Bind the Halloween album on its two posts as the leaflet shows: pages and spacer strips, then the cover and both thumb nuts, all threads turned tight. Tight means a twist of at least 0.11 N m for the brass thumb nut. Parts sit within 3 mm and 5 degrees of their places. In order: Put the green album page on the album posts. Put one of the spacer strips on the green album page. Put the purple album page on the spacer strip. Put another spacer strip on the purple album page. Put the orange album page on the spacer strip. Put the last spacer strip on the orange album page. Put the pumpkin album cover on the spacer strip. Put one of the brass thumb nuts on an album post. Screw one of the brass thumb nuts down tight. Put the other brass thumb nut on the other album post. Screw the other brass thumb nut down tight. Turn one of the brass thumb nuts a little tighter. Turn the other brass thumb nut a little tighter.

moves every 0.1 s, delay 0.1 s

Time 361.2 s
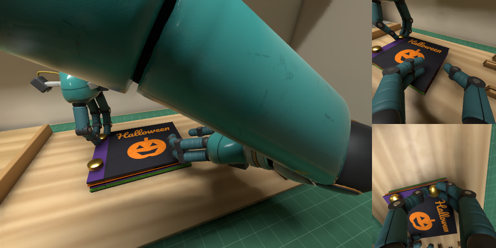C530 R451546326500600501488499599013t500483645i512511646m488516647e520474300 L500547319434536566571500571037t500528646i512473647m488473646e477486267 E481530

hold
Rt500524488
R501501501500502499500
R501501501500514499500 Lm500498502
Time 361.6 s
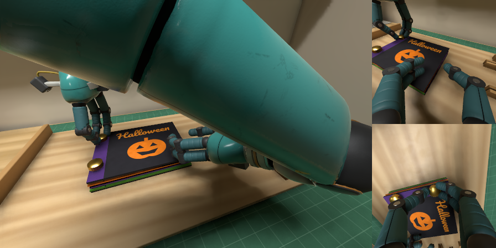C530 R451546326500600501490499600013t500484644i512511645m488516647e520474300 L500547319434537566571500571038t500528646i512473647m488473646e477486267 E481530

R501500501500525500500
R501500501500519500500
R502501501499508500500
Ri500485493m500475488
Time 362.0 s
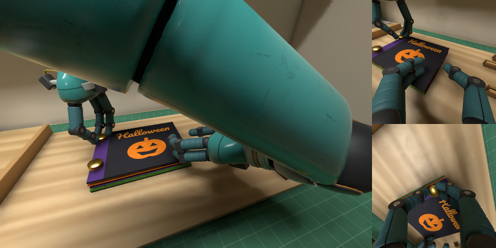C530 R451546326500600500514500599012t500484644i512510645m488516647e520474300 L500547319434537566571501571037t500528646i512473647m488473647e477486267 E481530

Lm500497501
R502501500500504499500
R502501500500516499500 Lm500497500
R502501500500526499500
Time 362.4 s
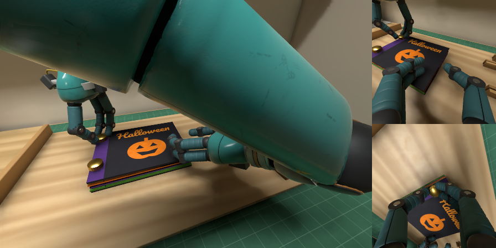C530 R451546326500600500524500597012t500484644i512510645m488517647e519474300 L500547319434537566571501571037t500528646i512473647m488473647e477486267 E481530

R503501500500519499500
R503502500500508499500t500519491i500491495m500472486
Rt500518491i500488494m500476490
hold
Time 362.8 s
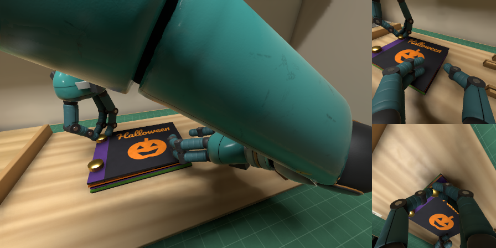C530 R451545326499600500540500592004t500490642i512505644m488517647e519473300 L500547319434537566571501571037t500528646i512473647m488473646e477486267 E481530

Ri500489494m500477490
Rt500511495i500496497m500484493
Rt500496501i500509501m500497498
Rt500486504i500519503m500507500 Lm500496502
Rt500483504i500521503m500508500
Rt500481504i500519503m500508500
Rt500484503i500507501m500504500
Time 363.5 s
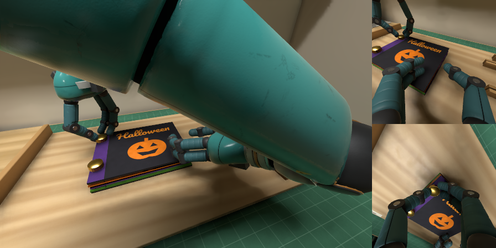C530 R452546326500600500540500591027t500478645i512522646m488523647e520474300 L501547319434536566571501571038t500528646i512473647m488473647e477486267 E481530

Rt500496501m500501500
R500499501t500502500i500499500
R501491499t500505499
R502483495
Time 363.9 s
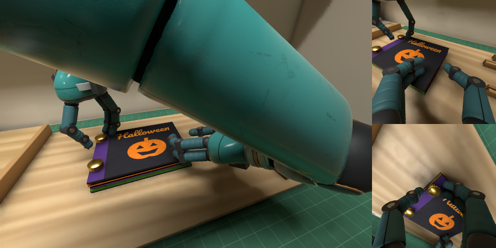C530 R452545326500600500540500592037t500471646i512526647m488525647e520473301 L501547319434537566571500571038t500528646i512473647m488473647e477486267 E481530

R507486479 Lm500496501
R513494463
R516498456e522488512
R516499458
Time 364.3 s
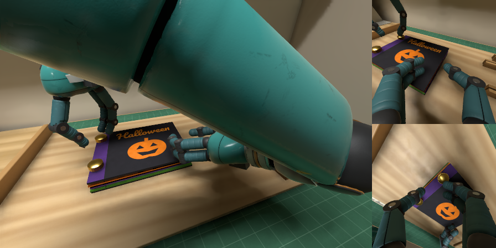C530 R455540314500600501540499592035t500474645i512525647m488525647e529467305 L501547319434537566571500571038t500528646i512473647m488473647e477486267 E481530

R510499473
hold
hold
hold
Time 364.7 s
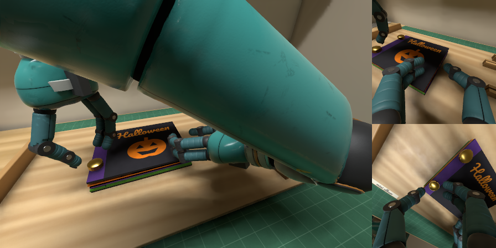C530 R461539308500600501541499591035t500474645i512525647m488525647e533464309 L503545322434537566571500571038t500528646i512473647m488473647e479485270 E481530

hold
hold
hold
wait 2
R500506500t500502500i500499500m500498500
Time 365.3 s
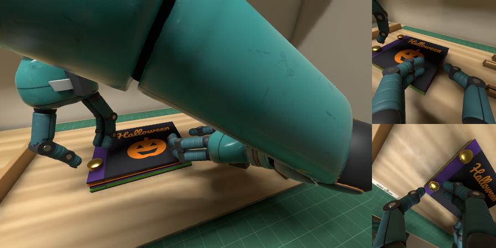C530 R461539308500600500541500591035t500474645i512525647m488525647e533464309 L503545322434537566571500571038t500528646i512473647m488473647e479485270 E481530

R500510499t500505499i500496499m500496499
R501512499t500502500i500498500m500498500
R501511500t500505499i500495499m500496499
R500507500t500498501i500500501m500501501
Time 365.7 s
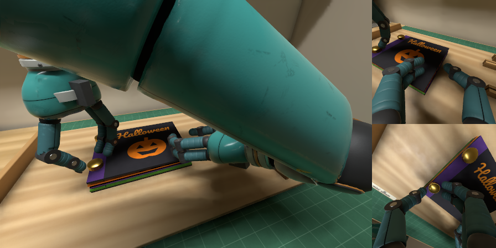C530 R461543308500600500541500591028t500477645i512522646m488522646e533467309 L503545322434537566571500571038t500528646i512473647m488473647e479485270 E481530

hold
hold
Rt500499500i500501500m500501500
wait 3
R500501501
R500504501
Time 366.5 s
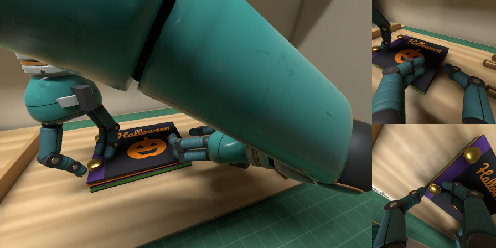C530 R461544308500600500540500591031t500476645i512523647m488524647e533467309 L503545322434537566571500571038t500528646i512473647m488473647e479485270 E481530

R500507501
R500506500
hold
hold
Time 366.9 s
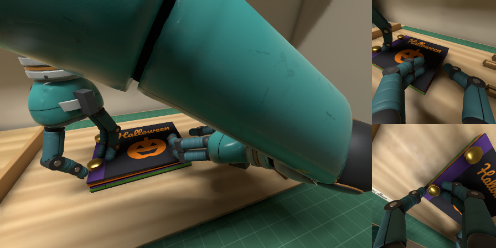C530 R459546305500600501540499591031t500476645i512523646m488523647e530469306 L500546319434537566571500571038t500528646i512473647m488473647e477486268 E481530

R500502500t500505500i500496500m500495500
R500501500
R500500500t500505500i500495500m500495500
Rt500505500i500495500m500495500
Rt500501500i500495500m500495500 Lm500496501
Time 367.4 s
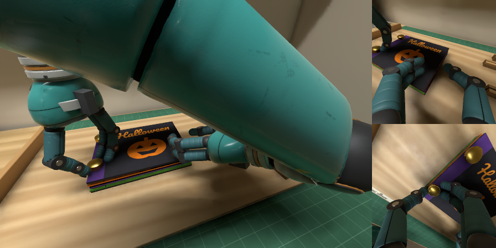C530 R461545308500600500541500591022t500480646i512519646m488519647e533468309 L503545322434537566571500571038t500528646i512473647m488473647e479485270 E481530

Ri500495500m500495500
Rt500499500i500495500m500499500
Ri500495500
Rt500506498i500497499m500496499
R500500500500503500500t500517493i500490495m500487495
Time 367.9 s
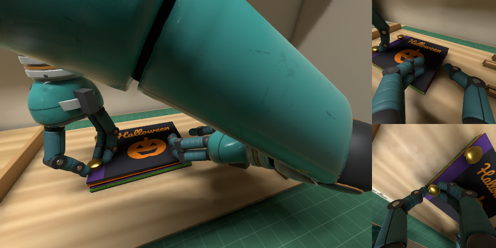C530 R461545308500600500541500591018t500480646i512514647m488516647e533468309 L503545322434537566571500571038t500528646i512473647m488473647e479485270 E481530

R500501500500515500500t500522491i500486494m500484494
R500500501500525500500t500520491i500486494
R500500501500519500500t500520491i500486494m500485494
Ri500485494m500484494
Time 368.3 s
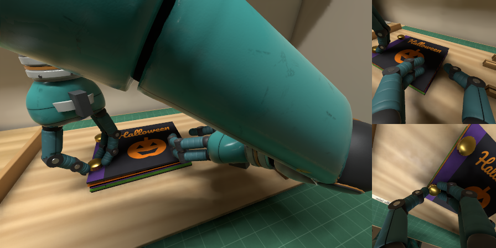C530 R461545308500600500562500578015t500482645i512514646m488514646e533468309 L503545322434537566571500571038t500528646i512473647m488473647e479485270 E481530

Rt500521491
Rm500484493
R500500501500502500500
R500500501500514500500
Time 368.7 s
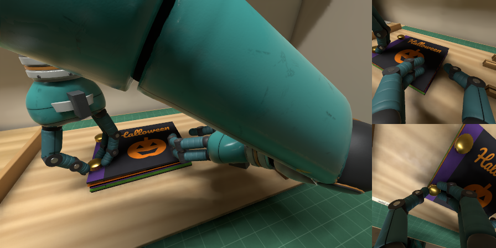C530 R461545308500600500564500577014t500482645i512514646m488514646e533468309 L503545322434537566571500571038t500528646i512473647m488473647e479485270 E481530

R500500501500525499500
R500500501500519499500
R500500501500507500500t500522490i500484493m500483493
hold
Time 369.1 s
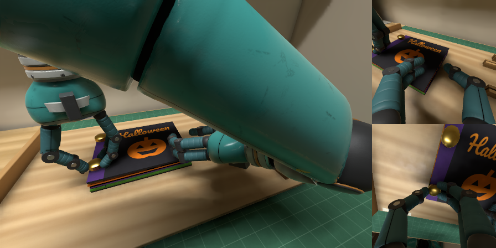C530 R461545308500600500581500559014t500482645i512513646m488514646e533468309 L503545322434537566571500571038t500528646i512473647m488473647e479485270 E481530

hold
R500500500500515500500t500526487i500481491m500480491
R500500500500527500500
R500500501500519500500
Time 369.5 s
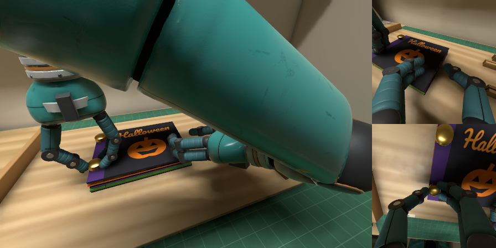C530 R461545308500600500591500541014t500482645i512513646m488514646e533468309 L503545322434537566571500571038t500528646i512473647m488473646e479485270 E481530

hold
hold
R500500501500515499500
R500500501500527499500
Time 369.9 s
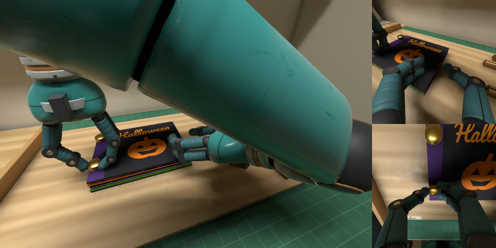C530 R461545308500600500596500528014t500483645i512513646m488514646e533468309 L503545322434537566571500571038t500528646i512473647m488473647e479485270 E481530

R500500500500520500500
hold
hold
hold
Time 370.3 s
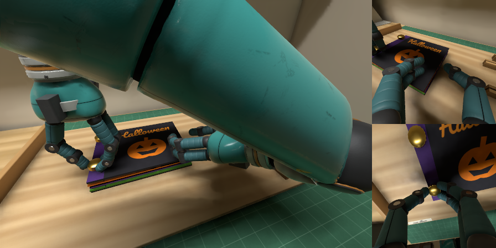C530 R461545308500600500599500510014t500483645i512513646m488514646e533468309 L503545322434537566571500571038t500528646i512473647m488473646e479485270 E481530

R500500501500514499500
R500500501500527499500
R500500501500520500500
R500500500500507500500
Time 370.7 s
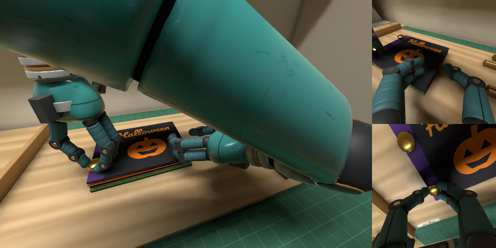C530 R461545308500600500599500485014t500483645i512513646m488514646e533468309 L503545322434537566571500571038t500528646i512473647m488473646e479485270 E481530

hold
hold
R500500501500515500500 Lm500496501
R500500501500527500500
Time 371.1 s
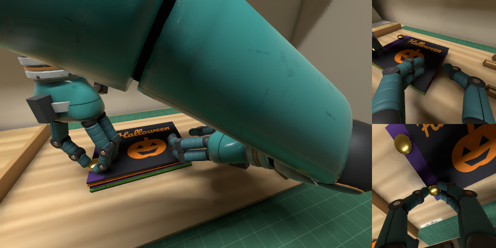C530 R461545308500600500597500476014t500483645i512513646m488514646e533468309 L503545322434537566571500571038t500528646i512473647m488473646e479485270 E481530

R500499500500519500500
R500499500500507500500
hold
hold
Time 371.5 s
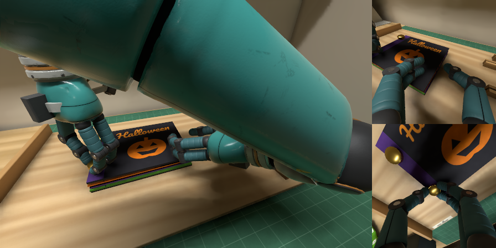C530 R461545308500600500591500459014t500483645i512513646m488514646e533468309 L503545322434537566571500571038t500528646i512473647m488473646e479485270 E481530

hold
hold
hold
R500498500
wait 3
R500499500500515500500
R500499500500527499500
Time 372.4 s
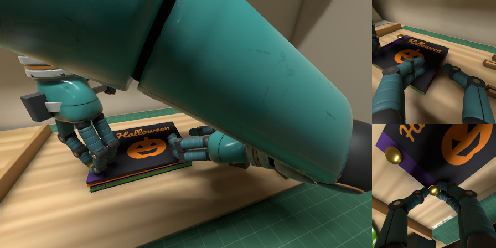C530 R461545308500600500590500457014t500483645i512513646m488514646e533468309 L503545322434537566571500571038t500528646i512473647m488473646e479485270 E481530

R500499500500520499500
hold
Lm500496502
hold
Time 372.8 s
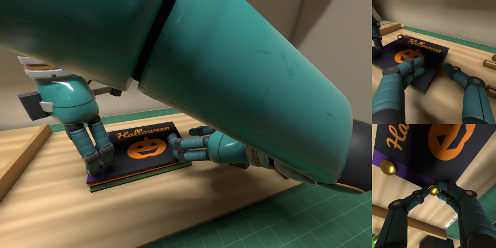C530 R461545308500600500578500437014t500483645i512513646m488514646e533468309 L503545322434537566571500571038t500528646i512473647m488473646e479485270 E481530

R500499500500503500500
R500499500500515500500
R501499500500525500500
R501499500500519500500
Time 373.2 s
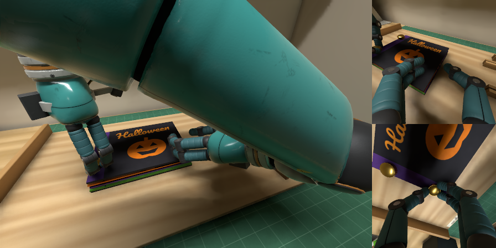C530 R461545308500600500568500427014t500483645i512513646m488514646e533468309 L503545322434537566571500571038t500528646i512473647m488473647e479485270 E481530

R500499500 Lm500496501
hold
hold
R500499500500515499500
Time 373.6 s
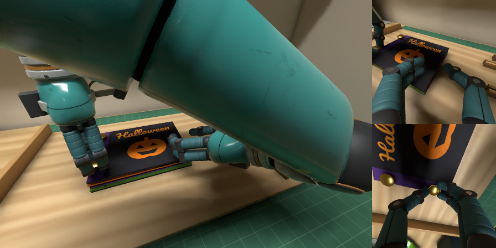C530 R461545308500600500559500419014t500483645i512513646m488514646e533468309 L503545322434537566571500571038t500528646i512473647m488473647e479485270 E481530

R500499500500527499500
R500498500500520500500
hold
hold
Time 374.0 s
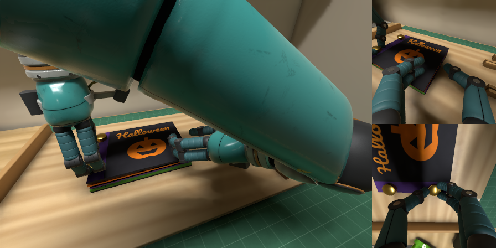C530 R461545308500600500536500407014t500483645i512513646m488513646e533468309 L503545322434537566571500571038t500528646i512473647m488473647e479485270 E481530

R500499500
R500499500500503500500
R500499500500515500500
R500499500500526499500
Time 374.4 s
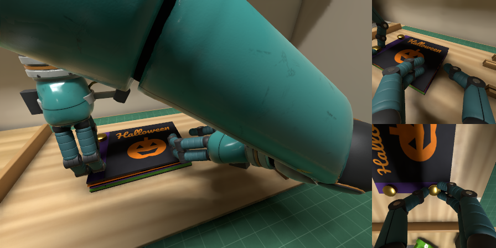C530 R461545308500600500532500405014t500483645i512513646m488513646e533468309 L503545322434537566571500571038t500528646i512473647m488473647e479485270 E481530

R500499500500519499500
R500499500500507500500
hold
hold
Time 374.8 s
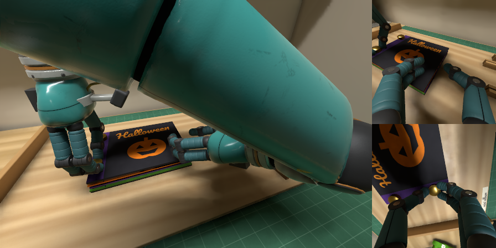C530 R461545308500600500511500401014t500483645i512513646m488514646e533468309 L503545322434537566571500571038t500528646i512473647m488473647e479485270 E481530

R500498499500518500500i500481491m500479490e499495499
R500498499500535499500
R499498500500540499500 Lm500497501
R499500499500538500500i500486493m500477489
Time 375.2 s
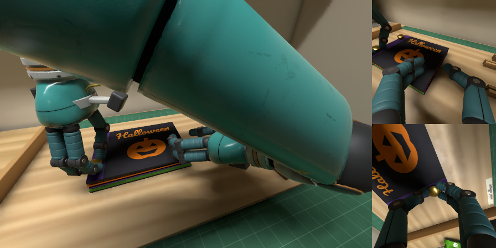C530 R459546305500600500479500402013t500483645i512510645m488515647e530468306 L500547319434537566571500571038t500528646i512473647m488472647e477486267 E481530

R499499500500524500500
hold
Lm500498501
hold
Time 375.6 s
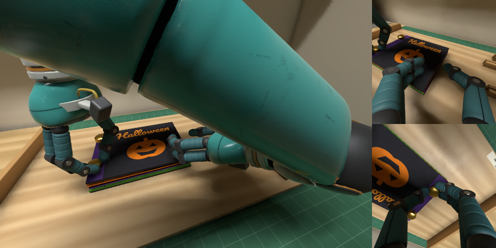C530 R459546305500600500452500412013t500483645i512510645m488515647e530468306 L500547319434536566571501571038t500528646i512473647m488472647e477486267 E481530

R499499500500503500500
R499499500500515500500 Lm500499500
R499499500500526500500
R499499500500520500500
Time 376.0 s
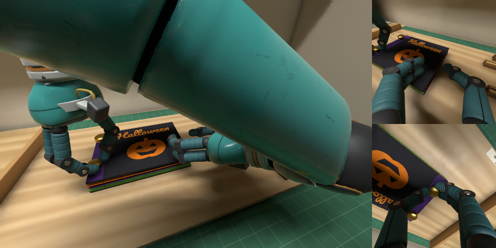C530 R459546305500600500440500420012t500483645i512508644m488516647e530468306 L500547319434536566571501571038t500528646i512473647m488472647e477486267 E481530

Ri500493497m500474487
Rt500520490i500499500m500471486
Rt500519490i500495498m500477490 Lm500500501
Rt500519490m500479492
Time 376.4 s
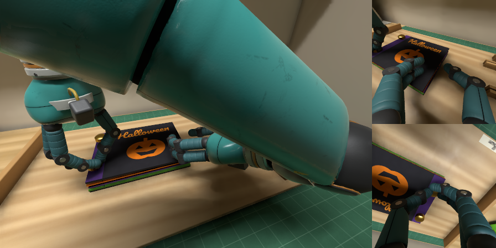C530 R459545305500600500431500428001t500489642i512500641m488514645e530468306 L500547320434536566571501571038t500528646i512473647m488472646e477486267 E481530

Rt500512494i500501500m500486495 Lm500501501
Rt500498500i500515505m500499499
Rt500488503i500524506m500509501 Lm500501500
Rt500486503i500521505m500511501
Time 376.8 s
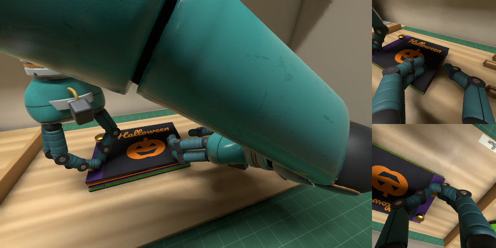C530 R459545304500600500431500428004t500488643i512504642m488514645e530468306 L500547319434536566571501571038t500528646i512473647m488472647e477486267 E481530

R500503502t500484504i500515503m500511502
R501502503t500484504m500505501
R502501504t500483504m500501500
R501499503500496500500t500492502i500501500
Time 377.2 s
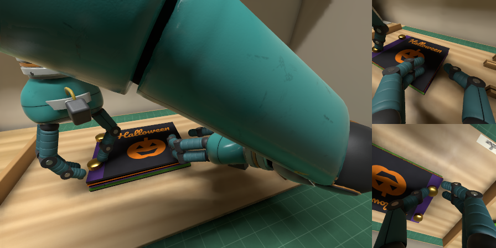C530 R459545305500600500431500428033t500474646i512523647m488525647e531468306 L500547320434536566571501571038t500528646i512473647m488473647e477486267 E481530

R500496501500478500500t500502500
R500497500500459501500t500506499
R500499500500450501500
R500501501500448501500 Lm500501500
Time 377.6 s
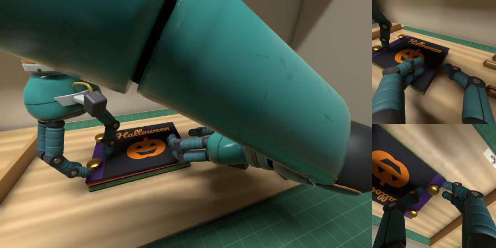C530 R459544305500600500467500406033t500473646i512524647m488524647e531467306 L500547319434536566571501571038t500528646i512473647m488472647e477486267 E481530

R500502501500449500500 Lm500502500
R500503500500453500500
R500502500499470500500
hold
